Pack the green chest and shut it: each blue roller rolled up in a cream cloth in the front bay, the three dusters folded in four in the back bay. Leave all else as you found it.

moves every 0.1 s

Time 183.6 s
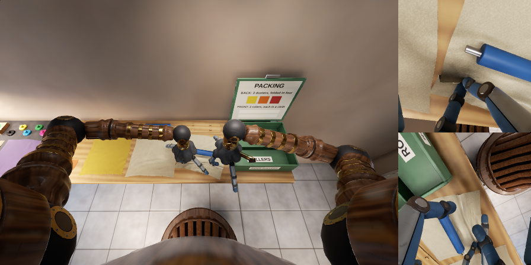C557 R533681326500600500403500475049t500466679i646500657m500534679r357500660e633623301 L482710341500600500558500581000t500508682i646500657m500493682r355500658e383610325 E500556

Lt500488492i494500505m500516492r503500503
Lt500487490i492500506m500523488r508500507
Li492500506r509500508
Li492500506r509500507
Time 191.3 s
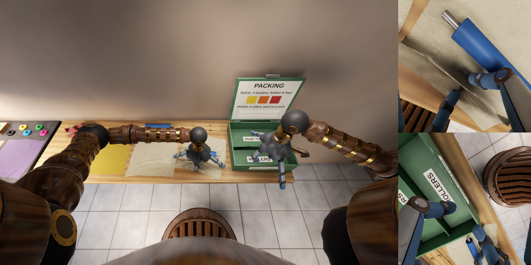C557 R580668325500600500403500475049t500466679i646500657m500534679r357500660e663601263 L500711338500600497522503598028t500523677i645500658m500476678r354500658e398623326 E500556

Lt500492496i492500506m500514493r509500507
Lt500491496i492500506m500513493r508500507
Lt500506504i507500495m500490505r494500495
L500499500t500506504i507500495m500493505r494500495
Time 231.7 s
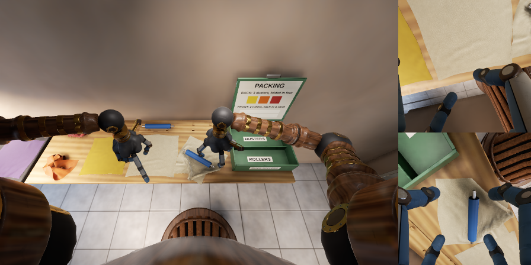C557 R522679339500600499403500478119t500430679i569500679m500568679r430500679e623621313 L425674332500600500587500549050t500535679i646500658m500466679r354500657e338569286 E500556

R483508503t500505500i496500500r505500500
R483509504t500505500i495500500m500495500r505500500
R482510504t500505500i496500500m500496500r505500500
R481512503t500505500i495500500m500495500r505500500
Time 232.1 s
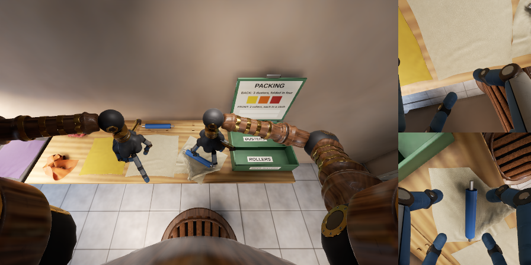C557 R514684341500600499403500478108t500436679i564500679m500563679r435500679e616623317 L425674332500600500587500549050t500535679i646500658m500466679r354500657e338569286 E500556

R482513503t500505500i496500500m500496500r505500500
R484513503t500505500i495500500m500495500r505500500
R484513503t500504500i496500500m500496500r505500500
R485513503t500505500i495500500m500495500r505500500
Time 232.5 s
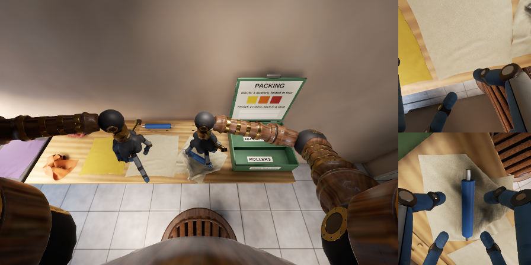C557 R506690343500600499403500477097t500442679i559500679m500558679r441500679e608626320 L425674332500600500587500549050t500535679i646500658m500466679r354500657e338569286 E500556

R486513503t500501500i499500500m500499500r501500500
R488513502t500507498i491500498m500491498r509500498
R491513501t500503500i498500500m500498500r503500500
R493512501t500505500i496500500m500496500r505500500
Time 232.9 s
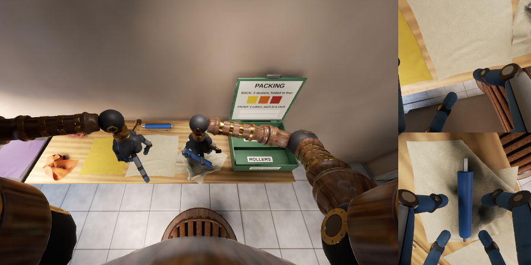C557 R501696344500600499403500478087t500447678i553500678m500553678r446500678e603628321 L425674331500600500587500549050t500535679i646500658m500466679r354500657e338569286 E500556

R496512501t500503501i497500501m500497501r504500501
R499512499t500504500
R500512499t500501500i499500500m500499500r502500500
R501512499t500507498i491500498m500491498r509500497
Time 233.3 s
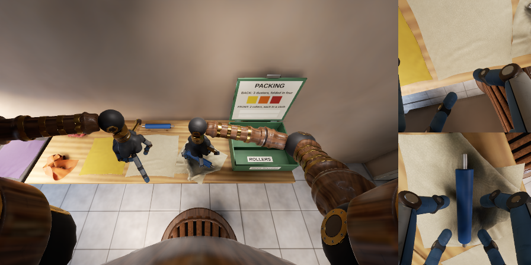C557 R500702345500600500403500478081t500450679i551500679m500551679r450500679e601630320 L425674331500600500587500549050t500535679i646500658m500466679r354500657e338569286 E500556

R501513499t500502500i498500500m500498500r503500500
R501513499t500501500m500499500r502500500
R501512499t500505499i492500498m500492498r508500498
R501510499t500499500i501500500m500501500r499500500
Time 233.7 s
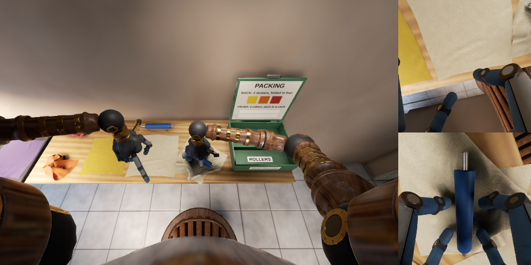C557 R500708344500600500403500478069t500456678i544500678m500544677r457500677e601632319 L425674331500600500587500549050t500535679i646500658m500466679r354500657e338569286 E500556

R501507499t500505499i492500498m500493498r507500498
R501503499t500499501i501500502m500502502r497500502
Rt500503499i495500499m500495499r505500499
Rt500509497i488500496m500487496r513500496
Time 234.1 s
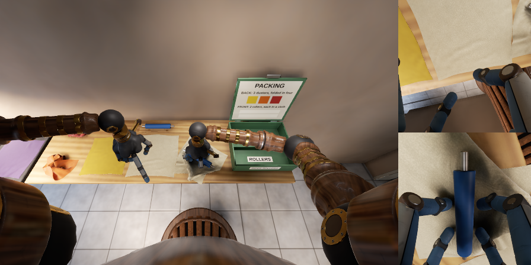C557 R500709344500600500403500478065t500457678i542500678m500542677r459500677e601633318 L425674332500600500587500549050t500535679i646500658m500466679r354500657e338569286 E500556

Rt500499501i501500501m500501501r499500501
Rt500503500i495500499m500496499r504500499
Rt500507498i488500496m500490497r511500496
Rt500511496i484500494m500485494r515500494
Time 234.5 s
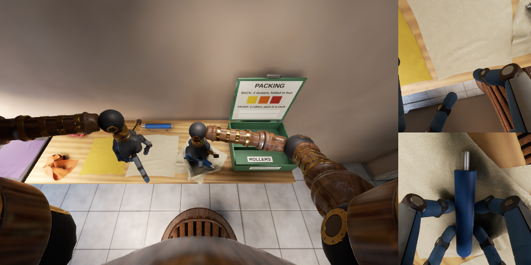C557 R500709344500600500403500478052t500463676i534501676m501534676r465499676e601633318 L425674332500600500587500549050t500535679i646500658m500466679r354500657e338569286 E500556

Rt500512495i482500492m500483493r518501492
Rt500511496i484499493m499484493r517501493
Rt500511496i484498493m498484493r517502493
hold
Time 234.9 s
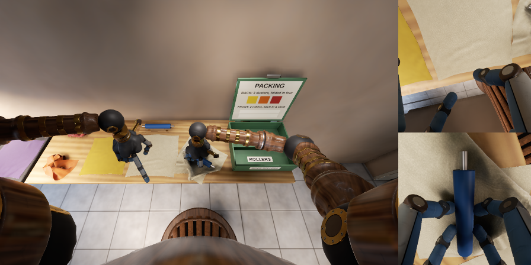C557 R500709344500600500403500478048t500465676i532502675m502532675r468499675e601633318 L425674331500600500587500549050t500535679i646500658m500466679r354500657e338569286 E500556

Rt500511495m497485493
Ri485497493m496485493
Ri485496493
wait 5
Ri485495493m495485493r517503492
hold
hold
hold
hold
Ri485494494m494485494r517504493
hold
hold
hold
Ri485493493m493485493r517505492
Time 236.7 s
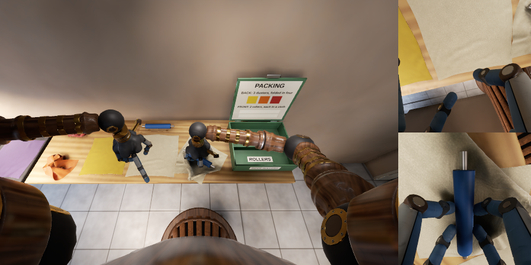C557 R500709344500600500403500477047t500465676i531501676m501532676r468498676e601633318 L425674332500600500587500549050t500535679i646500658m500466679r354500657e338569286 E500556

R503501500
hold
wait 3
R502501499i485492493m492485493
R503502500
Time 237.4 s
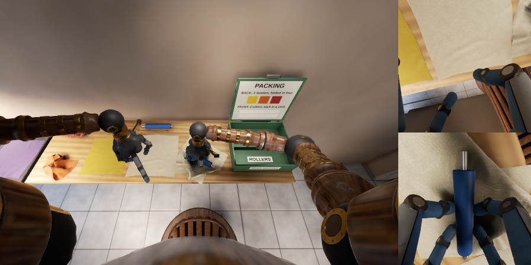C557 R501709345500600500403500478047t500465676i531501676m501532676r468499676e602632318 L425674332500600500587500549050t500535679i646500658m500466679r354500657e338569286 E500556

R503502501500497499500
R504502502500495499500i484499492m499484492r517501492
R504502503500494500500
R504502503500493500500
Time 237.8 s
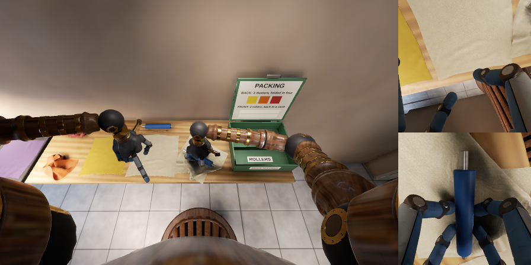C557 R501709346500600500404500472047t500465676i531502675m502531675r468498675e602631319 L425674332500600500587500549050t500535679i646500658m500466679r354500657e338569286 E500556

R504502504500493500500i484497492m498485493r516503492
R504502504500493500500
R505502505500493500500
R505502505500493500500
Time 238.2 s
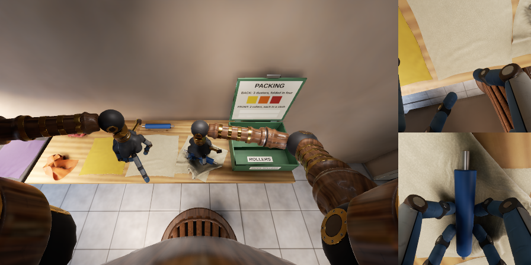C557 R502709348500600499408500462046t500466676i531502675m502531675r468498675e603629321 L425674332500600500587500549050t500535679i646500658m500466679r354500657e338569286 E500556

R505502505501493500500i484496493r516504493
R505502505501493499500
R504502506500493499500
R504502506500493500500
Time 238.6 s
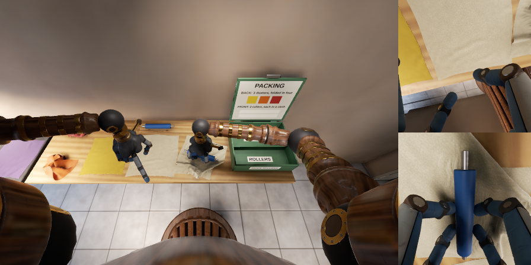C557 R504709350501600500412500452046t500466676i532502675m502531675r468498675e603626323 L425674332500600500587500549050t500535679i646500658m500466679r354500657e338569286 E500556

R504502505500493500500m497485493
R505502505500493500500i483496492
R504502504500493500500r516504493
R504502504500493500500
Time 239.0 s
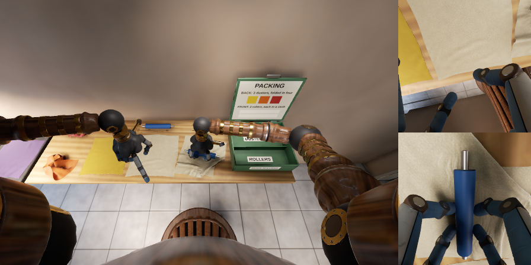C557 R505709352500600499418500443046t500466676i532502675m502531675r468498675e604624324 L425674332500600500587500549050t500535679i646500658m500466679r354500657e338569286 E500556

R503502503501493500500i483495492
R503502503501493500500
R502502502500493500500r516505492
R502501501500493500500
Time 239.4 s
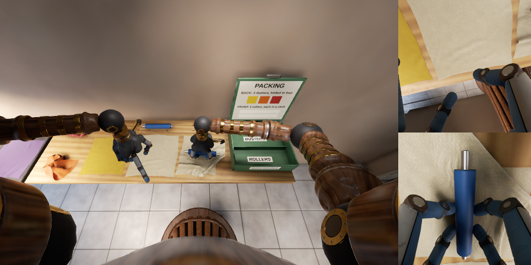C557 R506709354500600500424500435046t500466676i531502675m502531675r468498675e605621326 L425674332500600500587500549050t500535679i646500658m500466679r354500657e338569286 E500556

R501497501500495500500m497486493
R500491500500497500500
R499482499500498500500
R499476498
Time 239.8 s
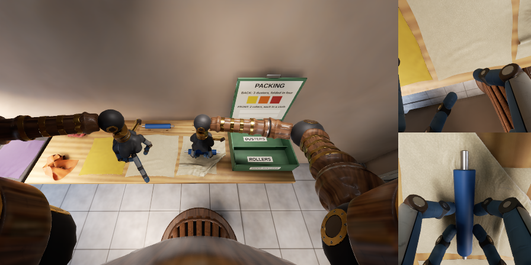C557 R505706354500600499427500431046t500466676i531502675m502531675r468498675e605619327 L425674331500600500587500549050t500535679i646500658m500466679r354500657e338568285 E500556

R499476499500498500500
R500481499 L501499499
R500489499
hold
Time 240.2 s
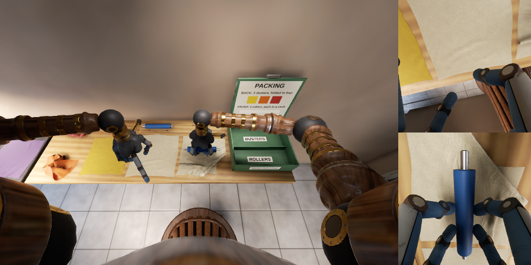C557 R505698354500600499429500430046t500466676i531502675m502531675r468498675e605616329 L425674332500600500587500549050t500535679i646500658m500466679r354500657e338569286 E500556

Rt500510496i483495492m496486494r516506493
hold
hold
B500506500
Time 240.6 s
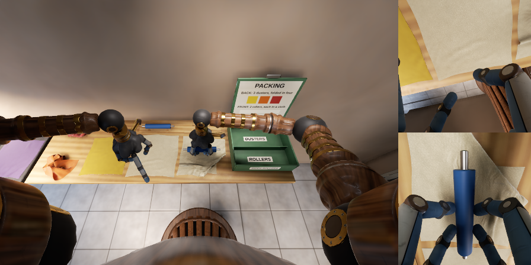C557 R505698354500600499429500430046t500466676i532502675m502532675r468498676e605616329 L425674331500600500587500549050t500535679i646500658m500466679r354500657e338568286 E500556

Ri483494492m495485493r516505492 B500515500
B500526500
B500535500
B500544500
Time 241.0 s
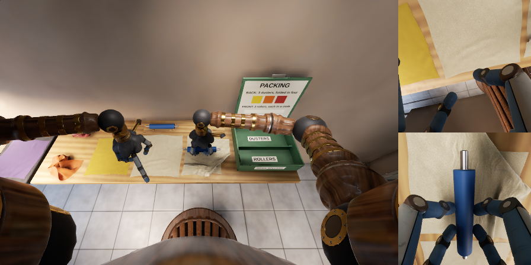C557 R504698354500600499429499430046t500466676i532502675m502532675r468498676e604616329 L424673331500600500587500549050t500535679i646500658m500466679r354500657e336568286 E500556

B500550500
B500554500
B500556499
B500555499
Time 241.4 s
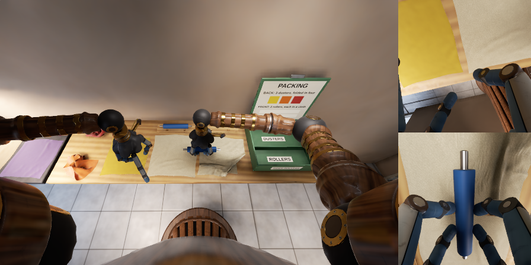C557 R505698354500600499429500430046t500466676i532502675m502532675r468498676e605616329 L425674331500600500587500549050t500535679i646500658m500466679r354500657e338568286 E500556

B499553500
B499549500
B500543500
B500534500
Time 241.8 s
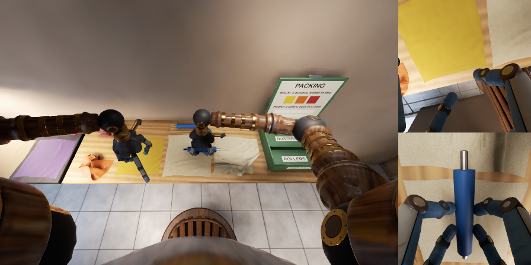C557 R505698354501600499429500430046t500466676i532502675m502532675r468498676e607616329 L426674332500600500587499549050t500535679i646500658m500466679r354500657e339569286 E500556

B500525500
B500515500
hold
hold
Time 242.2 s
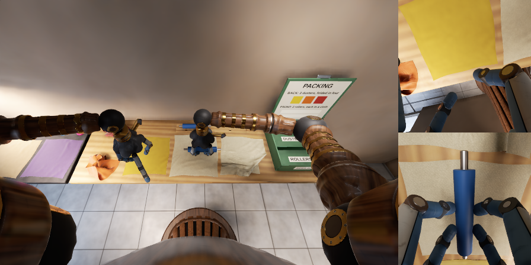C557 R506698354501600499429500430046t500466676i532502675m502532675r468498676e607616328 L426674331500600500587499549050t500535679i646500658m500466679r354500657e340569286 E500556

R496500493 B500500500
R488502487t500512495i481494491m494483492r518506491
R482503483t500512494i481494490
R481504482r519506490
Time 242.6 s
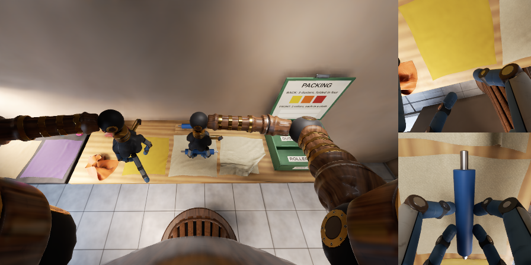C557 R500700350500600499429500430046t500466676i531502675m502531675r468498676e602618329 L425674331500600500587500549050t500535679i646500658m500466679r354500657e337569285 E500556

R485505482
R489505485m494483491
R493506488
R496507490
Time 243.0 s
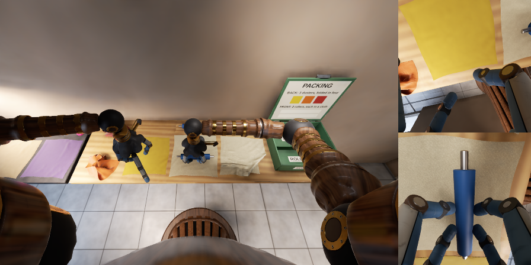C557 R495703343500600499429500430046t500466676i531502675m502531675r468498675e597621329 L425674332500600500587500549050t500535679i646500658m500466679r354500657e338569286 E500556

R497508491
R496508492
R497508493
R498507494
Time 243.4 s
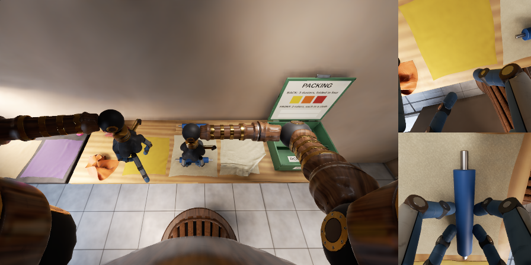C557 R493707340500600499429500430046t500466676i531502675m502531675r468498675e596623328 L425674332500600500587500549050t500535679i646500658m500466679r354500657e338569286 E500556

R499506495
R500503497
hold
R501500499
hold
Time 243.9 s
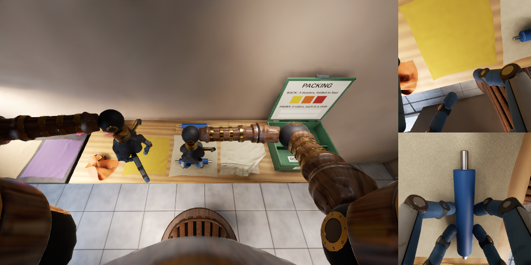C557 R493709339500600499429500430046t500466676i531502675m502531675r468498675e595624328 L425674332500600500587500549050t500535679i646500658m500466679r354500657e338569286 E500556

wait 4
Rm493484492r518507491
Rt501511495i482493491m493485493r517507492
R501501498t500508496i487496494m496489495r513504494
Rt500503499i495498498m498496498r504502498
Rt500499500i501500500m500501500r499500500
Rt500499500i501500500m500501500
R501501499t500498500i502500500m500502500r498501500
Ri501499500r499501500
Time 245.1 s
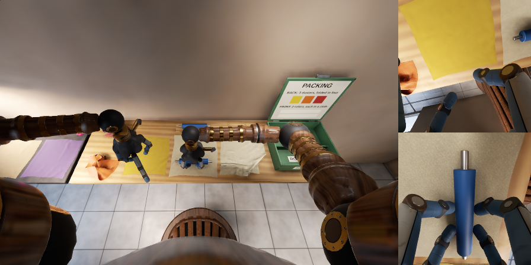C557 R493709339500600499429500430050t500464676i533502676m503533675r466497675e595624328 L425674332500600500587500549050t500535679i646500658m500466679r354500657e338569286 E500556

Rt500498500i502499500m499502500r498501500
Rt500497500i503499500m499504500r496501500
Rt500497500i504499500
Rt500497500i502500500m500502500
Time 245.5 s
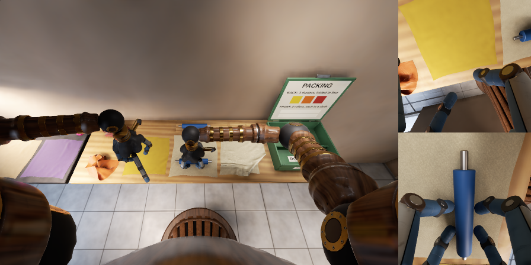C557 R493709339500600499429500430056t500461676i536502675m502536675r463498675e595625328 L425674332500600500587500549050t500535679i646500658m500466679r354500657e338569286 E500556

Rt500497501i505500501m500504501r496501501
Rt500495501i507499502m499507502r493501502
Rt500495502i508499503m499508503r492502503
Rt500495501i507499502m498507502
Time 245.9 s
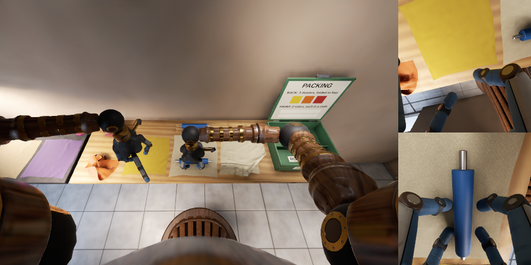C557 R493709339500600499429500430067t500456677i543501677m501542677r457499677e595625328 L425674332500600500587500549050t500535679i646500658m500466679r354500657e338569286 E500556

R501498499t500496501i506499501m499506501r495501501
R501495499t500497501m499505501r496500501
R501491499t500496501i504500501m500505501r496500501
R501486499
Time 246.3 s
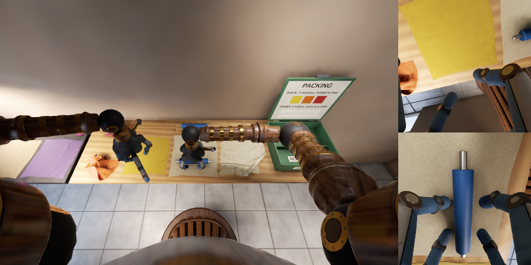C557 R493708339500600499429500430078t500451679i549500678m500549678r451500679e595624328 L425674332500600500587500549050t500535679i646500658m500466679r354500657e338569286 E500556

R500482499t500497500i503500500m500503500r497500500
R500482499t500498500i503500500r497500500
R501484499500499500500t500498500m500502500
R503487499500494500500i502500500m500502500r498500500
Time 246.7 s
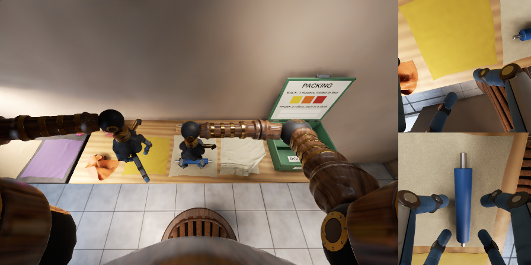C557 R493700339500600500429500430084t500448679i552500679m500552679r448500679e596621330 L425674332500600500587500549050t500535679i646500658m500466679r354500657e338569286 E500556

R505489498500489500500t500498500i502500500m500502500r498500500
R508491497500486500500
R511491496500486500500t500498500i502500500m500502500r498500500
R514491495500486500500
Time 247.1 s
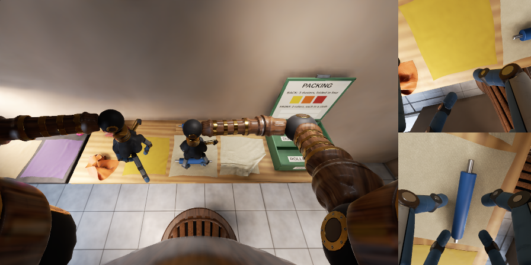C557 R495696338500600500444500417088t500446679i554500679m500554679r446500679e599616332 L425674332500600500587500549050t500535679i646500658m500466679r354500657e338569286 E500556

R516491494500486500500t500498500i502500500m500502500r498500500
R518492493499486500500t500499500
R520492493499486500500t500498500i502500500m500502500r498500500
R521493493500486500500t500499500
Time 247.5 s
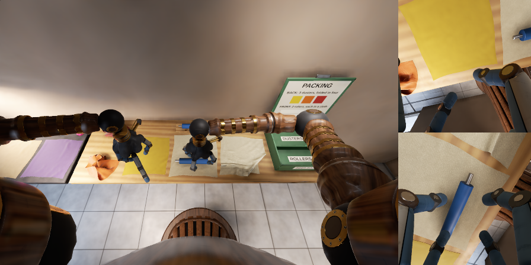C557 R503693336500600499463500407092t500444679i556500679m500556679r444500679e606610332 L425674332500600500587500549050t500535679i646500658m500466679r354500657e338569286 E500556

R521493492500486500500t500498500i502500500m500502500r498500500
R522494491499487500500t500499500
R522494492500487500500t500499500m500502500
R521495492500486500500t500499500i501500500m500501500
